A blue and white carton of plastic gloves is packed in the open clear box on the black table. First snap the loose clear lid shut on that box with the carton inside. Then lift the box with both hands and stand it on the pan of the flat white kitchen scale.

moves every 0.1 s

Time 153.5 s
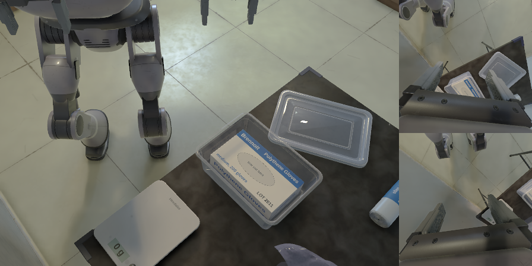C556 R420627397500600500600500503094e349576403 L516641423501600501600499503094e549586487

hold
R500502500 L500502500
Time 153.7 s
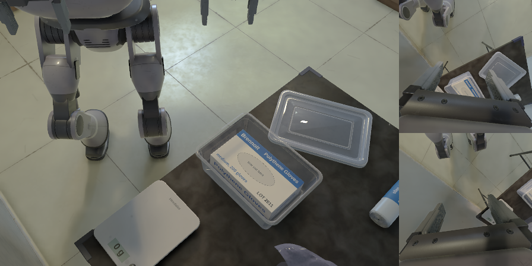C556 R420627397500600500600500503094e349576403 L516641423501600501600499503094e549587487

R500506500e500506500 L500506500e500506500
R500512500e500513500 L500512500e500513500
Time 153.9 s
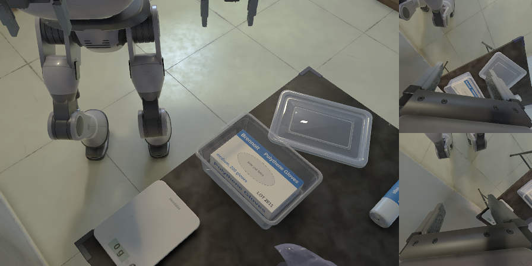C556 R420629397500600500600500503094e349577403 L516643423501600501600499503094e549587487

R500518500e500519500 L500518500e500519500
R500523500e500522500 L500523500e500521500
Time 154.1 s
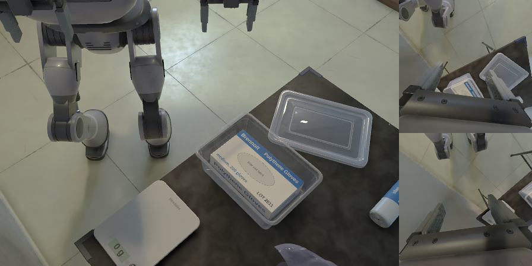C556 R420633397500600500600500503094e349581403 L516647423501600501600499503094e549591487

R500528500e500524499 L500528500e500523500
R500525500e500523499 L500525500e500522500
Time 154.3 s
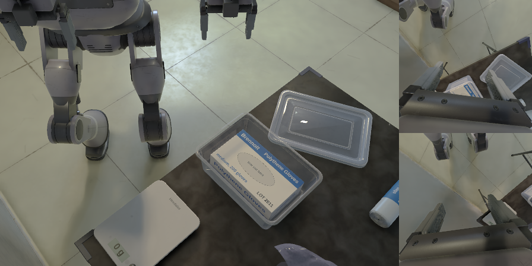C556 R420639397500600500600500503094e348586403 L516654423501600501600499503094e549596487

R500522500e500522500 L500521500e500521500
R500520500e500521500 L500520500e500521500
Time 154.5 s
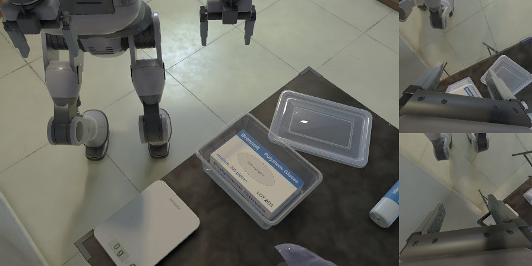C556 R420644397500600500600500503094e348591403 L516658423501600501600499503094e549601487

R500521500e500521500 L500521500e500521500
R500522500e500521500 L500522500e500522500
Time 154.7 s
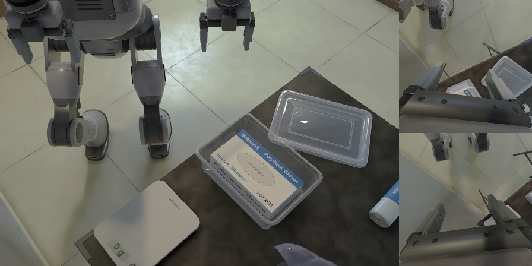C556 R420648397500600500600500503094e348595403 L516663423501600501600499503094e549605487

R500522500e500521500 L500521500e500521500
R500520500e500521500 L500520500e500521500
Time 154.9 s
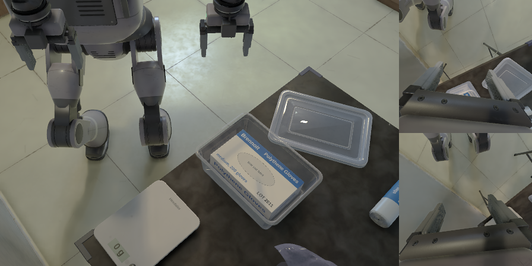C556 R420652397500600500600500503094e348600403 L516666423501600501600499503094e549610487

R500520500e500521500 L500521500e500521500
R500520500e500521500 L500521500e500521500
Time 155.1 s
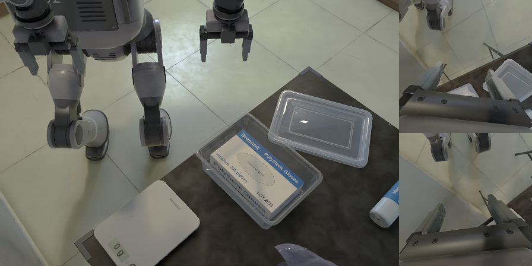C556 R420657397500600500600500503094e348604403 L516672423501600501600499503094e549614487

R500521500e500521500 L500521500e500521500
R500521500e500521500 L500520500e500521500
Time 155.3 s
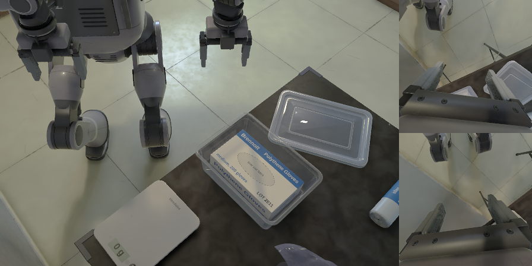C556 R420660397500600500600500503094e348609403 L516675423501600501600499503094e549619486

R500520500e500521500 L500520500e500521500
R500520500e500521500 L500520500e500521500
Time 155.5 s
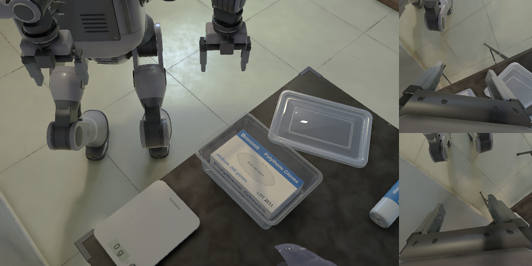C556 R420666397500600500600500503094e349613403 L516680423501600501600499503094e549623486

R500517500e500519501 L500517500e500520500
R500512500e500515502 L500512500e500518500
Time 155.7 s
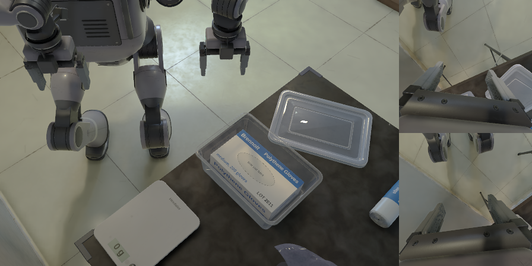C556 R420670397500600500600500503094e349618403 L516684423501600501600499503094e549627487

R500505500
hold
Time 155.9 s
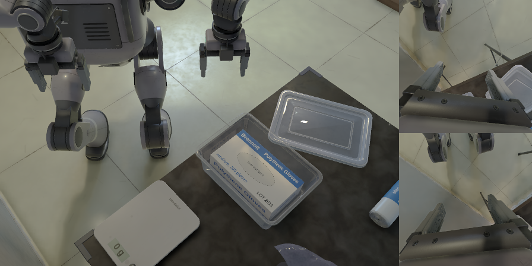C556 R420670397500600500600500503094e349620404 L516684423501600501600499503094e549630487

hold
L500502500
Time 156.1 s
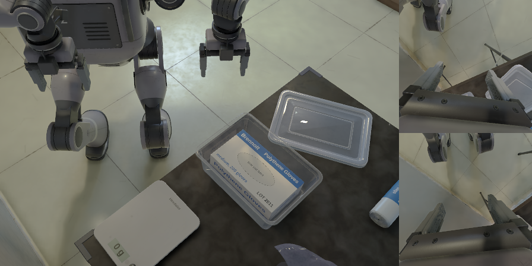C556 R420670397500600500600500503094e349619404 L516684423501600501600499503094e549630487

hold
L500500500
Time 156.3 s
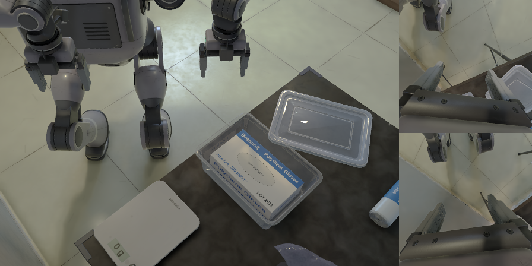C556 R420670397500600500600500503094e349619404 L516684423501600501600499503094e549630487

L504496500
L510491500500500500462
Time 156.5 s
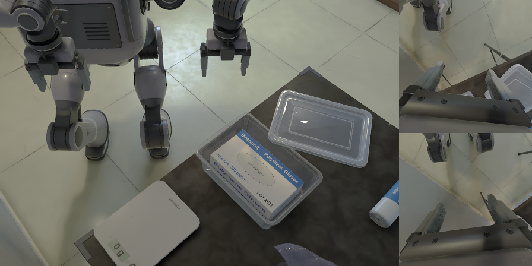C556 R420670397500600500600500503094e349619403 L517683423501600501600499503094e549630487

L522491498499497500500
L533496496498494499500
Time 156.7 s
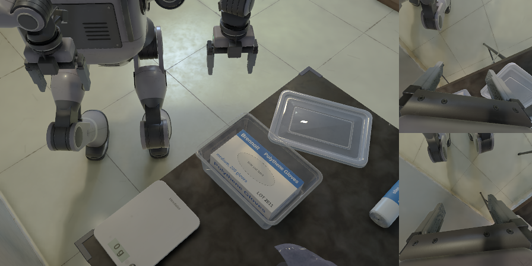C556 R420670397500600500600500503094e349619403 L520682422501600500600499504094e548629489

L538502496496489498500
L537504496494485497500
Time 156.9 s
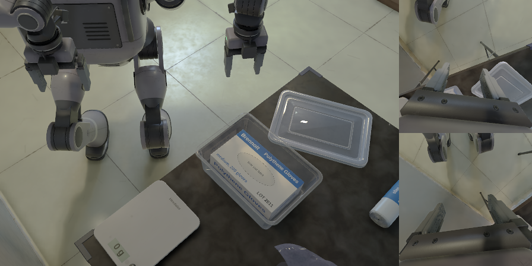C556 R420670397500600500600500503094e349619403 L528682421501600498599499511067e547628492

L533505496494483497500
L531505496494483497500
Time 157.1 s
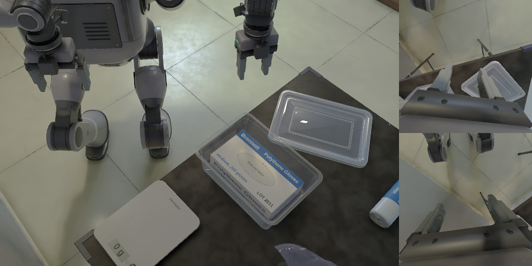C556 R420670397500600500600500503094e349619403 L537683420504600493596498527056e545627495

L529505496494483497500
L527504496493482497500
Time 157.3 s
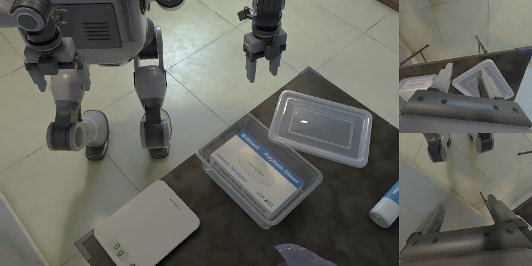C556 R420670397500600500600500503094e349619403 L543684419508599489592497539056e544626497

L525504496493482497500
L525503497494483497500
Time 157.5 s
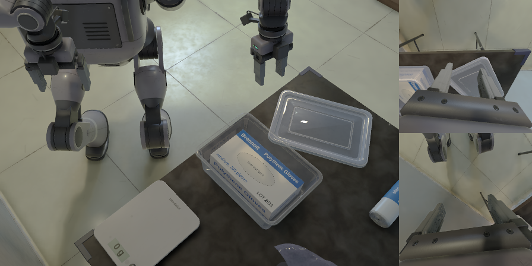C556 R420670397500600500600500503094e349619403 L548685418511598485586498551056e543626498

L525504497494483497500
L525504497494483497500
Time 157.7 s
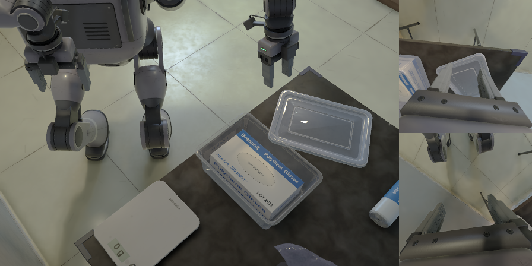C556 R420670397500600500600500503094e349619403 L554686417515597482579499561056e543625499

L525504498494483497500
L525503498494483498500
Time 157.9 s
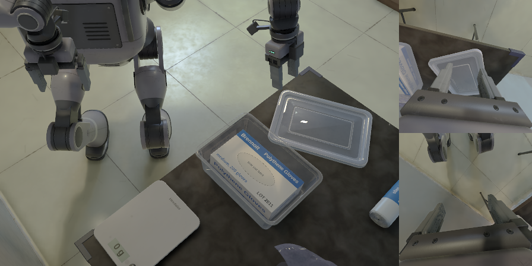C556 R420670397500600500600500503094e349619403 L559687417519596480571500571056e542625499

L526504497493483498500
L527504497494483497500
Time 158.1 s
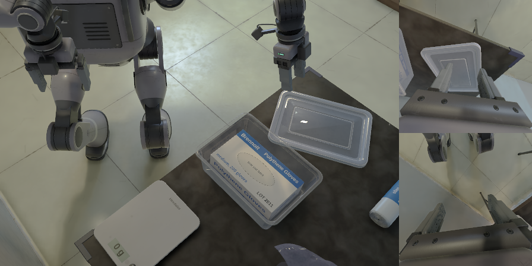C556 R420670397500600500600500503094e349619403 L565687416523595478561503579056e542625499

L529504497494483497500
L531505497494483497500
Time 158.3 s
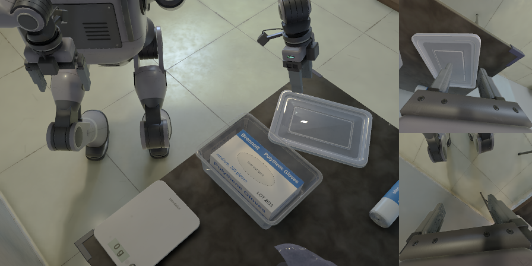C556 R420670397500600500600500503094e349619403 L571688415528593477551506586056e543625498

L536506497494483497500
L541507497494484498500
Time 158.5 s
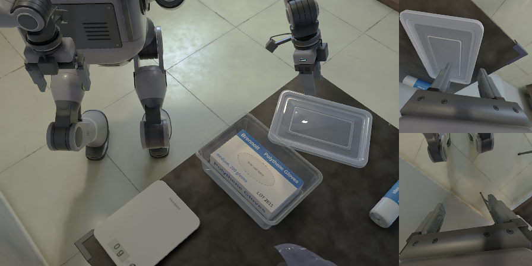C556 R420670397500600500600500503094e349619403 L579690414532592477540508591056e544625496

L542512497496490498500
L540516497
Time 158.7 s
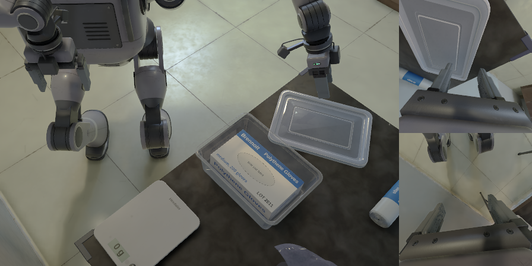C556 R420670397500600500600500503094e349619403 L588692414535591477534511593056e546627494

L529518497
L516518498500500500500
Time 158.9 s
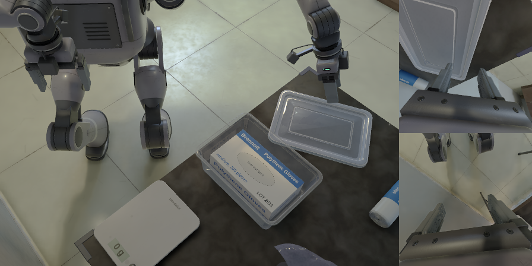C556 R420670397500600500600500503094e349619403 L593696413535591477535511593056e548630491

L506512499
hold
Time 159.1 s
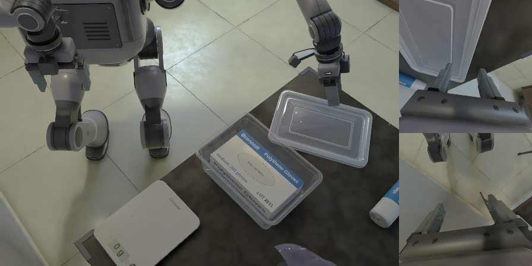C556 R420670397500600500600500503094e349619403 L594698413535591477534511593056e548631490

hold
hold
hold
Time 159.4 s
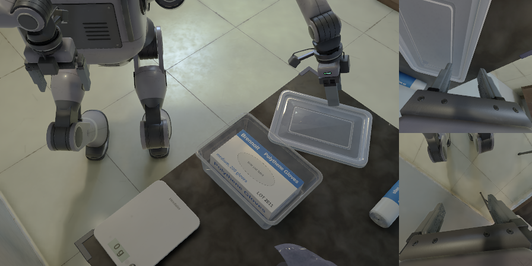C556 R420670397500600500600500503094e349619403 L594698413535591477534511593056e548631490

L500507500
L500514500
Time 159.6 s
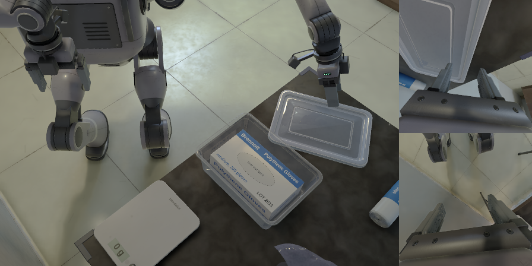C556 R420670397500600500600500503094e349619403 L594700413535591477534511593056e548632490

L499517500
L499515500
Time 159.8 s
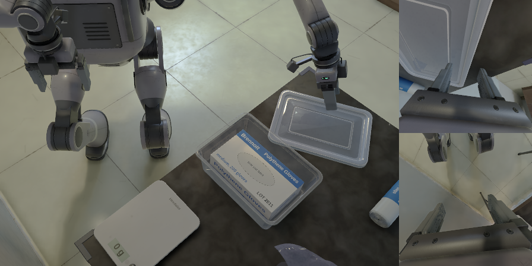C556 R420670397500600500600500503094e349619403 L594704413535591477534511593056e549632490

L500512500
L500511500
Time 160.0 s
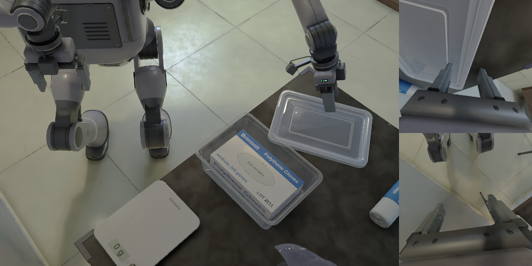C556 R420670397500600500600500503094e349619403 L594705413535591477534511593056e549633489

hold
L500508500
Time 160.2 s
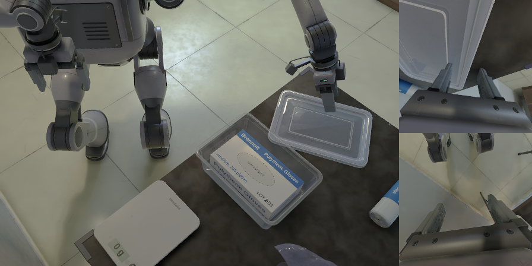C556 R420670397500600500600500503094e349619403 L594705413536591477534510593056e549633489

hold
hold
L500506500500500501460
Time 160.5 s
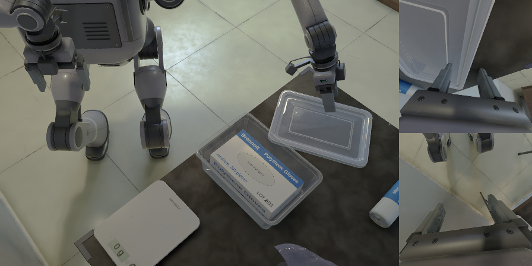C556 R420670397500600500600500503094e349619403 L594705413536591477534510593056e549633489

L501504500500500501460
L501504500499500501460
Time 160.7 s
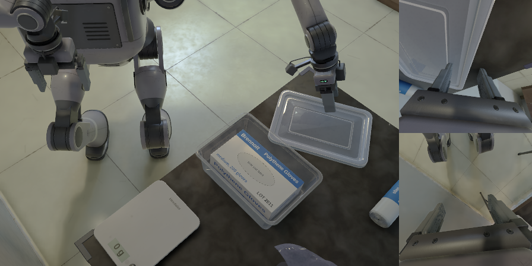C556 R420670397500600500600500503094e349619403 L594705413535591478534509593045e549633489

hold
L499502497499500501470
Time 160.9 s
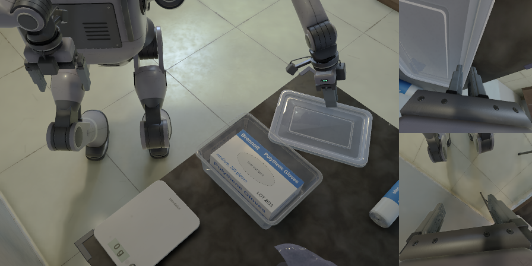C556 R420670397500600500600500503094e349619403 L594705413535591477534511593016e549633489

hold
hold
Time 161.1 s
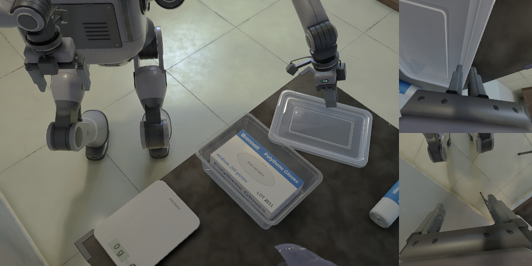C556 R420670397500600500600500503094e349619403 L594706413535591477534511593016e549633489

hold
hold
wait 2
